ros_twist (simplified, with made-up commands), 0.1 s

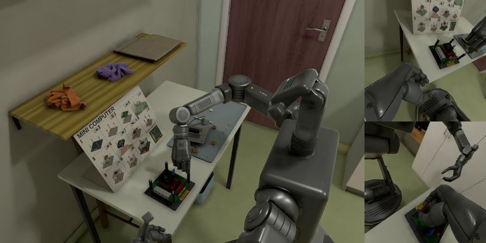R 391 -24 114, -14 -2 -99, -44 89 4, 9, tips 15 29 124, 15 64 126, 6 44 74, -10 40 66, -21 39 60. L 332 255 95, -42 -66 -62, -90 23 37, 20, tips 15 -29 124, 21 -64 125, 4 -64 125, -12 -65 122, -27 -67 109. Base. Camera 43 653 990, 37 -67 -64, -87 -49 0

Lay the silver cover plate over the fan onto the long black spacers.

right_twist: {linear: {x: 0.000, y: 0.000, z: 0.000}, angular: {x: 0.00, y: 0.00, z: 0.00}}
right_gripper: {position: 0.009}
right_thumb: {thumb_x: 0.000, thumb_y: 0.000, thumb_z: 0.000}
right_index: {index_x: 0.000, index_y: 0.000, index_z: 0.000}
right_middle: {middle_x: 0.000, middle_y: 0.000, middle_z: 0.000}
right_ring: {ring_x: 0.000, ring_y: 0.000, ring_z: 0.000}
right_little: {little_x: 0.000, little_y: 0.000, little_z: 0.000}
left_twist: {linear: {x: 0.000, y: 0.000, z: 0.000}, angular: {x: 0.00, y: 0.00, z: 0.00}}
left_gripper: {position: 0.020}
left_thumb: {thumb_x: 0.000, thumb_y: 0.000, thumb_z: 0.000}
left_index: {index_x: 0.000, index_y: 0.000, index_z: 0.000}
left_middle: {middle_x: 0.000, middle_y: 0.000, middle_z: 0.000}
left_ring: {ring_x: 0.000, ring_y: 0.000, ring_z: 0.000}
left_little: {little_x: 0.000, little_y: 0.000, little_z: 0.000}
cmd_vel: {linear: {x: 0.000, y: 0.000}, angular: {z: 0.00}}
